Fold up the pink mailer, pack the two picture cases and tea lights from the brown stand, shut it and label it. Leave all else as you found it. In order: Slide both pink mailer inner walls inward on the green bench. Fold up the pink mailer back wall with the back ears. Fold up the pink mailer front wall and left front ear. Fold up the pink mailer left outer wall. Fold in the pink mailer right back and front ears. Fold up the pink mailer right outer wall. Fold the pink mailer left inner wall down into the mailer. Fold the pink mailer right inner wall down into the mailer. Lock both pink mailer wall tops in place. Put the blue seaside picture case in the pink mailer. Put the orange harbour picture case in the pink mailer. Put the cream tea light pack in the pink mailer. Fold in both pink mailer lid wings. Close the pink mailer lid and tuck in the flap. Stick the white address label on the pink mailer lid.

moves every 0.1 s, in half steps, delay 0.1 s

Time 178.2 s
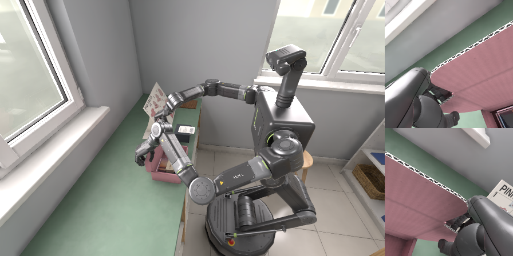C538 R460668472507600499406507532016t515531625i521561626m504563625r488561622l473564609e538620519 L450668404507600499600493503014t515469624i521440626m504438625r488439622l473436609e517641345

R504496500498502500500t500505500i500495500m500495500r500494500l500495500 L504498500502498500500t500496500i500506499m500505500r500505500l500505500
R506498502494514502500t500505500i500494500m500495500r500494499l500495500 L508496498506486500500t500496500i500506500m500505500r500506500l500505500
R512498502490526504500t499505500i500494500m500495500r500496499l500495500 L512496496512474502500t500496500m500505500r500506500l500505500
R516498499486534505500t500500499i500495500m500495500r500500499l500495500 L514498495514466501500t500496500i500503500m500505500r500500499l500505500
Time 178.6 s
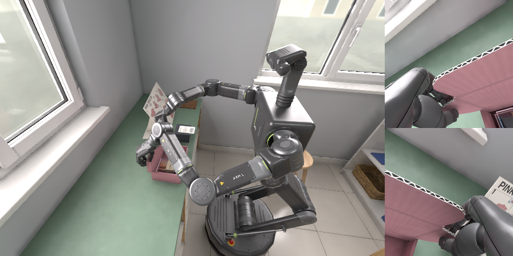C538 R461668472506600496408507538006t515535625i521555626m504557625r488555622l473558609e538620520 L451668404507600502599493510004t515465624i521447626m504444625r488444622l473443609e517642345

R516498499486536507500t500500499m500495500l500496500 L516500497516464501500t500499500m499500500r500502499l500505500
R516500497486534509500t501507498i500497499m500500499r500499499l500495500 L518500499516466503500t501493497i500504498m500500499r500503499l500505500
R518500495484532511500t502515497i499495498m500500499e508508510 L520500497516468505500t503486495i500506497m500502498r500503499
R522500493484532513500t503520494i499493497m500499498 L522500499518468507500t503483494i500507497m501503498r501504498
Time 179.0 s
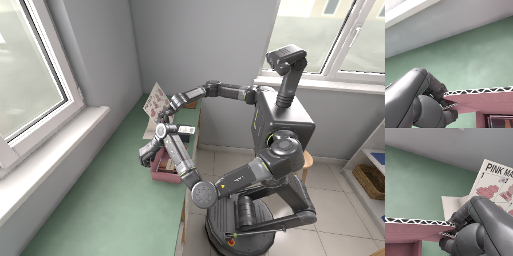C538 R463668471498599485420508559002t514535625i521550625m504554625r487557622l472552609e540623521 L454668404503599515594492533001t514465624i521451625m504446625r487444622l472449609e519646344

R524502493485530515500i499494497m500496498r501496499 L524502499520468509500
R524502491483528517500t503517494i499492497m500495498l500499500 L524502501520470511500m500503499
R524504491483528519500r501495498 L524502503521474513500r500503499e520528487
R524504487481526521500i500491496 L526504505523476515500r500502499
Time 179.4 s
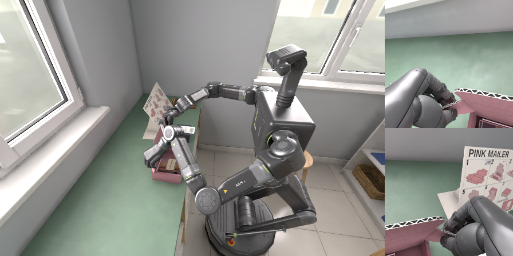C538 R467668470483595475433507574000t514538624i520550625m504554625r488557622l473550609e542626524 L458668404491595528585493552000t514463624i522451625m504446624r488444622l472450609e523652343

R523506485481522523500i500491496r500497499 L528506507525478517500t503486495i498508497
R523506481483522523500 L528506511525476517500
R523506479483526523500 L529506513525474515500
R521506475483528517500t504515495i498489495e495524484 L527508517520472511500i499511495r500501500
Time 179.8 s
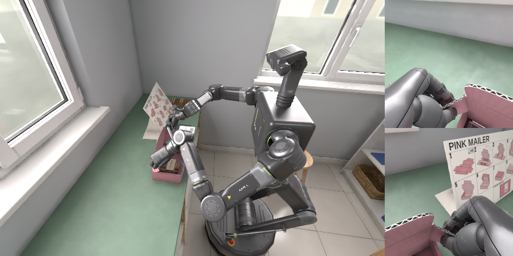C538 R471669468462587469447507584000t514539624i522552626m504554625r488555621l473550609e546632527 L462669405473587540575493566000t514461623i520448626m504446625r488445621l472450609e529659340

R517506471484530511500e487522474 L523508521518470507500
R513506471484532509500t503514495i499489496e483524467 L521506523518468503500t502489496i500511496
R511508472484530509500e485526467 L519508523516470503500
R517514475489522516500 L523514519514478511500
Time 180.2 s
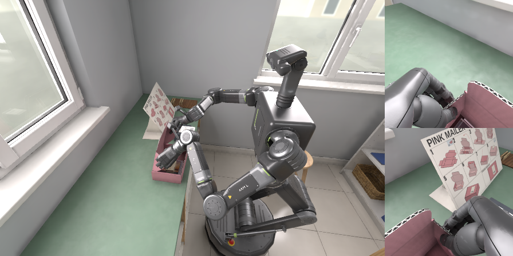C538 R474670464447580471468513594000t516540624i521555627m504553624r488554621l473550609e545637523 L466670407458580543558487580000t515461623i520446626m504447624r488446621l472450609e532665345

R523520477495514524500t500513495m500498499 L529520513511486522500
R529528481501504532500 L534528507509494530500
R531532485505498534500 L534532505505502536500e548530460
R530536487505496536500e534558501 L530536503505504538500t498489497i499513495m500501500r500501500
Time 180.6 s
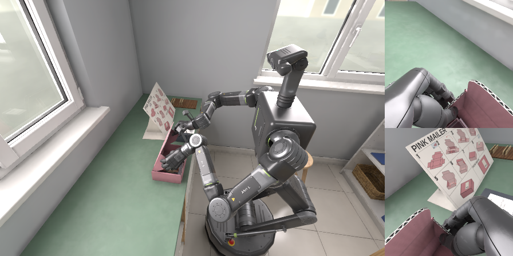C538 R479673462430567475475510596000t517540624i522556627m504553624r488554621l473550609e546643521 L471673408441568543551490585000t516461624i521445627m504447624r488446621l473450609e538672345

R526540489505496538500t498512495i498485494e542570494 L526540501505504538500
R524542491507498538500e546568492 L526542501505502536500
R524540493507498538500e546562490 L526540501503502536500
R526540493507498536500e548560488 L526540499503502538500
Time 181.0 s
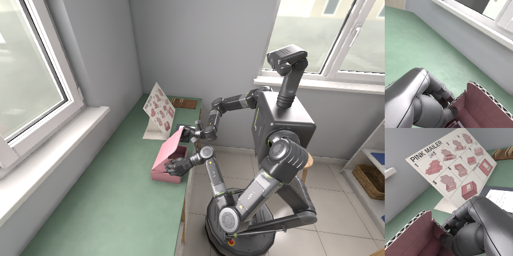C538 R484680462415547478474498597000t517539624i522554626m504553624r488554621l473550609e554655520 L476680407424548545552501585000t515461624i521446627m504447625r488446621l473450609e549677337

R524538495505498534500e546554488 L524538499503502536500
R516526495505498522500e530532491 L516524499503502522500i499514494r500501500
Rt498514495m500500501 L508512500500502508500
L502502502
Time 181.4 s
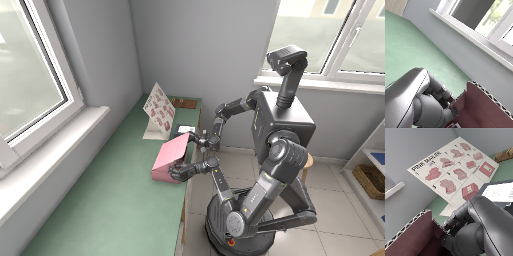C538 R487685461407530480476490597000t517539624i522554626m504552624r488554621l473550609e562666518 L479685406416530546551510586000t516462624i521446626m504448625r488447621l472450609e557680333

Lt497489495
Rt498510497i498489496 L500500502
Rt499503499i499496499
Rt500499500i500501500r500501500l500501500
Rt500499500i501501500m500501500r500502500l500502500
Rt500498500i501501500m500502500r500503500l500503500
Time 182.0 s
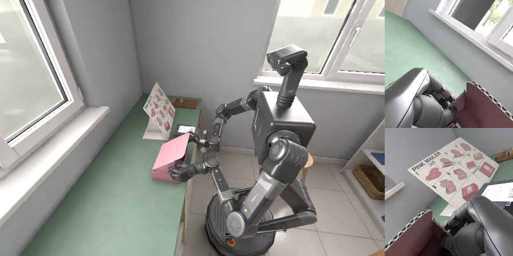C538 R487685461407530480476490596002t517538624i521555627m504553625r488554621l473550609e563666518 L479685406416530546551510586000t516462624i522446626m504448625r488447621l472450609e557680333

Rt500498500i500502500m500503500r500503500l500503500
Rt500494500i500506499m500507500r500506500l500505500
Rt499489500i499512499m500512500r500510500l499516500
Rt499488500i499516498m500512500r500512501 Lt496489496i498514494m500499500r500501500
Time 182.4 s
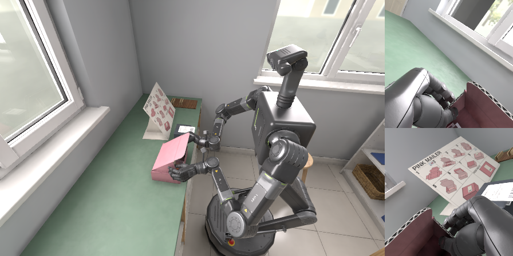C538 R487685461407531479475490596008t516535624i522559627m504557625r488558621l473554609e563666518 L479685406417530546551510586000t516462624i522447626m504448624r488447621l472450609e557680333

Rt499493500i499508499m500509500l500510500 Li498515494m500501499
Rl501507500
Rt500499500i500498500
R506494502498498500500 Li499514494r500501500
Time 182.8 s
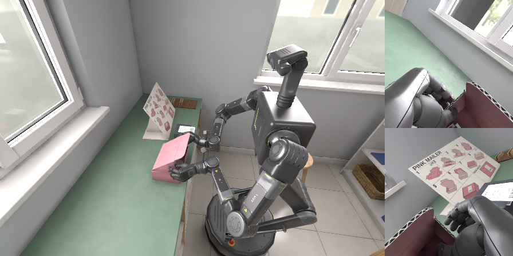C538 R487685461407531479475490596031t515524624i521571625m504569625r488570622l473569609e563666518 L479685406417530546551510585000t515463624i521447626m504448624r488448621l472450609e557680333

R534472499494480496500e542498540
R562450500492462492500e577492571
R564442506508460494500e579482571
R546452510530468495500e550470556
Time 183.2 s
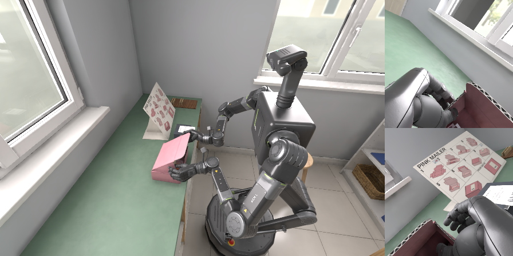C538 R492682460410532469465493594031t515524624i521570625m504570625r488570622l473572609e571665526 L479685406417530546551510585000t515463624i520448626m504449624r488449621l472450609e557680333

R523466513546480498500e517466537
R509476516552488500500e499468524
R503482518556490502500e493470520
R503484518556492500500e493472518
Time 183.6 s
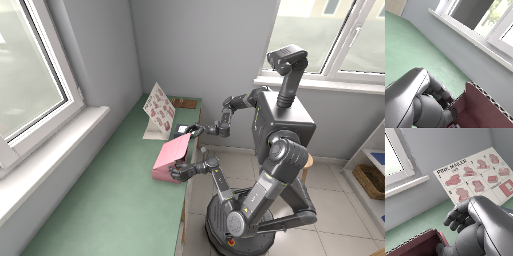C538 R501673463419546463447470579031t515524624i521570625m504570625r488570622l473572609e576658535 L479685407417530546551510585000t514463624i520448626m504449624r488449621l472450609e557680333

R502484512556492500500e490476512
R502482506556492502500e488478508
R502484498556492502500e484484503
R502484492556492502500e480488497
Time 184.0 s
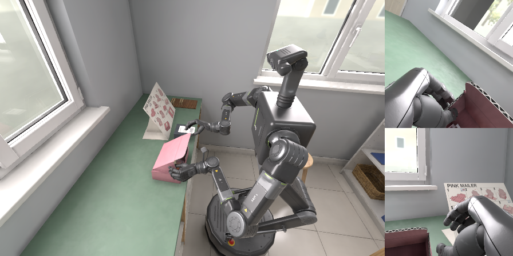C538 R501670466421558479442441557031t515524624i521570625m504570625r488570622l473572609e574653538 L479685407417530546551510585000t514463624i520448626m504449624r488449621l472450609e557680333

R502486488556492500500e476488495
R499484486556490500500e476486495
R499484484558490500500e474486495
R500486488552492500500e476488493
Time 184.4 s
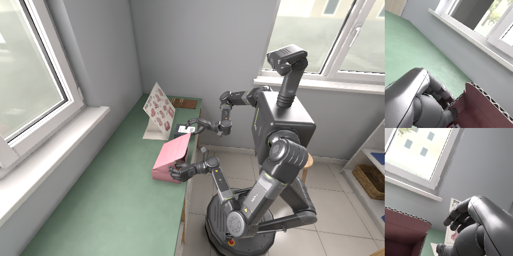C538 R502667465421561499440424524031t515524624i521570625m504570625r488570622l473572609e570650537 L479685407417530546551510585000t514463624i520448626m504449624r488449621l472450609e557680333

R500492492534496501500e486492497
hold
hold
hold
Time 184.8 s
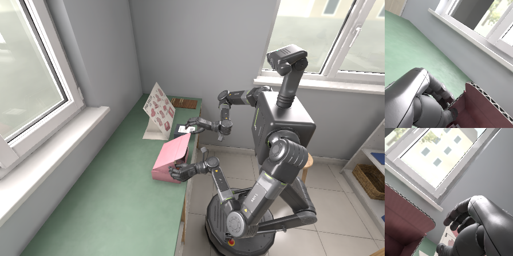C538 R502665464421560512440420502031t515524624i521570625m504570625r488570622l473572609e566649536 L479685407417530546551510585000t514463624i520448626m504449624r488449621l472450609e557680333

R497500468t500503500i500498500m500498500r500497500l499498500
R494502436500502502500t500506500i500496500m500495500r500495500l499495500
R493504420r500495500l500495500e445544424
R493504426500502502500t500505500i500496500m500495500r500495500l500495500e451534428
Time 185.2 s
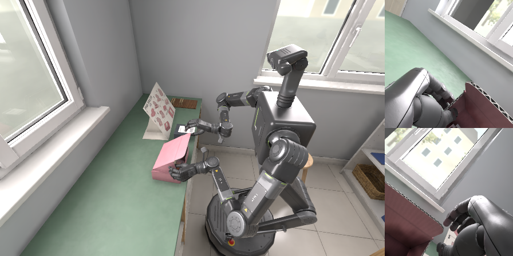C538 R501666458420559512441420502027t515526625i521568625m504568625r488568622l472570609e562653530 L479685407417530546551510585000t514463624i520448626m504449624r488449621l472450609e557680333

R496502454500502500500t500504500i500496500m500495500r500495500l500495500
R499500484t499504500i500496500m500495500r500495500l500495500
Rt499504500i500496500m500495500r500495500l500494500
Rt500505500i500496500m500495500r500495500l500494500
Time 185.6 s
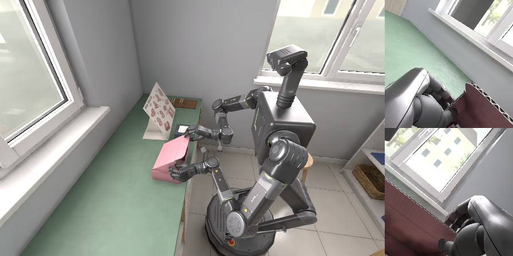C538 R500667447420559514441419503015t515532625i521563625m504561625r488561622l472563609e555658520 L479685407417530546551510585000t514463624i520448626m504449624r488449621l472450609e557680333

R500498500t500505500i500496500m500495500r500495500l500494500
Rt500505500i500496500m500495500r500495500l500494500
Rt500505500i500496500m500495500r500495500l500495500
Rt500505500i500495500m500499500r500496500
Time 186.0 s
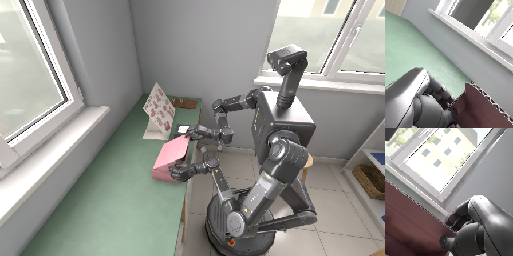C538 R500666448420559514441419503004t515538625i521558625m504556626r488555622l472556609e555658520 L479685407417530546551510585000t514463624i520448626m504449624r488449621l472450609e557680333

Rt500503500i500495500
Rt500501499m500501499r500500499
Rt501514495i499494498m501494498r500497499l500498500
Rt503526488i499488494m501491496r500496498
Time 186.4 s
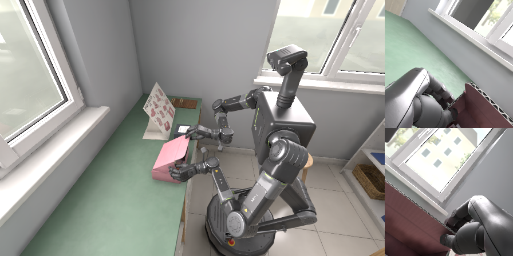C538 R500666448420559513441419503001t515539625i521555626m504555626r488553622l472553609e555658520 L479685407417530546551510585000t514463624i520448626m504449624r488449621l472450609e557680333

Rt504535482i499483491m501490495r501495498
R498500500r501495498
Rt504533483
Rm500492496
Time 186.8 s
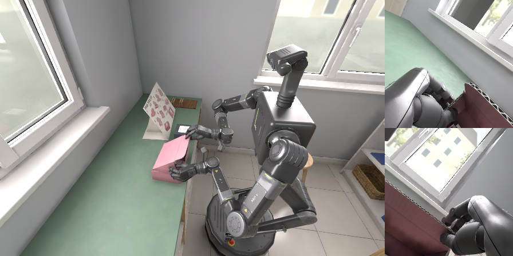C538 R500666448420559514441419503000t517541625i528553625m505553625r488552622l472551609e556658520 L479685407417530546551510585000t514463624i520448626m504449624r488449621l472450609e557680333

Rt502534482
hold
Ri491484492 Lt499494499i500507498
Lt501500500i500501500
Lt500501500i500499500m500499500r500499500l500499500
R500500500 Lt500502500i500498500m500498500r500498500l500498500
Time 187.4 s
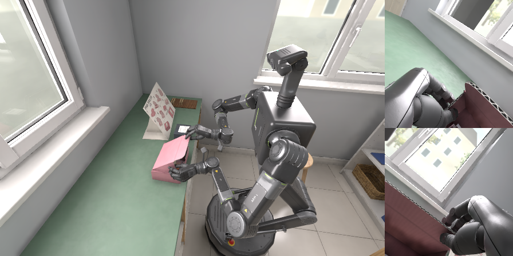C538 R500666448420559514441419503000t516541624i526554625m504553625r488552622l472551609e555658520 L479685406417530546551510585001t515464624i521447626m504449624r488449621l473450609e557680333

Ri494482491m500491496r501494497 Lt499502499i500498499m500497500r500497500l500497500
Lt499503499i500498499m500496500r500496500l500496500
Lt500508500i500487500m500490501r500489500l499488500
Rt504533483i500484493m501490495 Lt500512501i500485500m500487501r500484501l500483500
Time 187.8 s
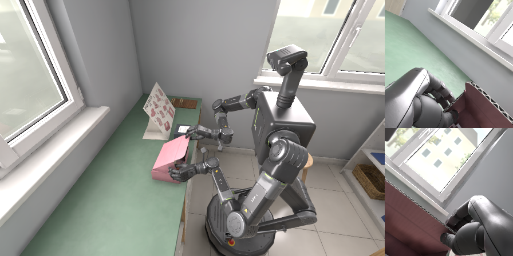C538 R500666448420559513441419503000t515542624i519554625m503553625r488552622l472551609e555658520 L479686407417531547551510585007t514467624i521444625m504445624r488445621l473446609e557680333

Lt501508501m500488502
Lm500492501l500491500
Lr500497500l500496500
Rt503532483i497483492
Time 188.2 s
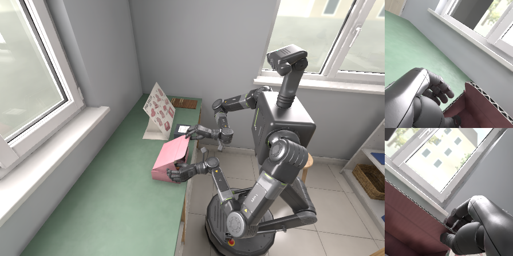C538 R500666448420559514441419503000t516542624i523554625m503553625r488552622l472551609e556658520 L479685407417530547551510585031t515476625i521430625m504431625r488430622l472429609e557680333

Ll500499500
hold
L518486495502512498500
L550464488506534496500
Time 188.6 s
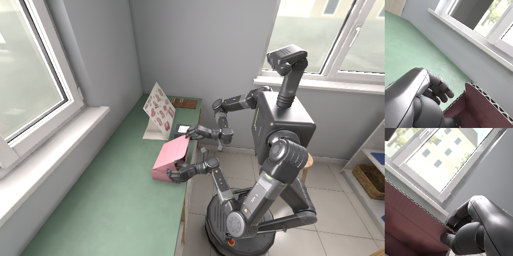C538 R500666448420559513441419503000t516542624i520554625m503553625r488552622l472551609e556658520 L480685407417531547552510585031t515476625i521430625m504430625r487429622l472428609e557680333

R500500500 L555448472504548490500
L532442455495550484500e499396368
L494446442483546483500e483368377
L459456436471542481500e480356397
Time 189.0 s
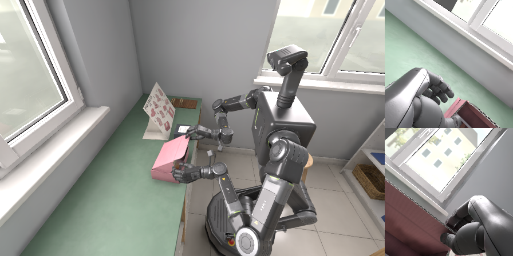C538 R500667448420559514441419503000t516542624i520554625m503553625r488552622l472551609e556658520 L489675400439537570577505564031t515476625i521430625m504430625r487429622l472428609e559667312

L436468444465540481500e475368429
L423478465463540481500
L414490489463538481500
L404500514463538481500
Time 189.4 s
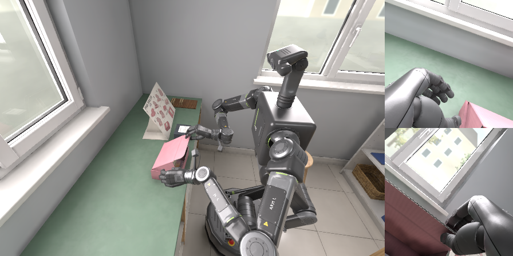C538 R500667448420559514441419503000t516542624i520554625m503553625r488552622l472551609e556658520 L478671391464559572591506541031t515476625i521430625m504430625r487429622l472428609e553641297

Rt502532483i500484492m502489494r501495498 L401510534463538479500
L400514544463538479500
L410518556465536483500
L425522571469532485500
